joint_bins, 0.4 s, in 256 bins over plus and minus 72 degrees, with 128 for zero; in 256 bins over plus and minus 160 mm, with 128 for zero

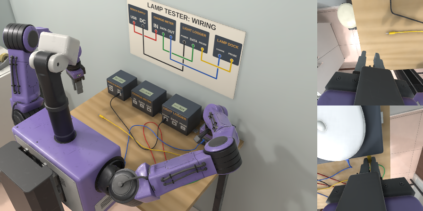R joints 121 43 43 95 -47 -77 60, 539 -260 49, 2 0 -100, 0 -100 0, 10. L joints 169 7 -23 120 12 -55 -23, 396 394 147, 0 0 -100, -27 -96 0, 25. Torso joints 719. Base. Camera -326 -681 1104, 59 48 -65, 63 -78 0

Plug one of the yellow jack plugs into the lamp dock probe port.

127 127 128 126 129 127 127 13 128 128 128 128 128 128 128 68 128 128 128 128
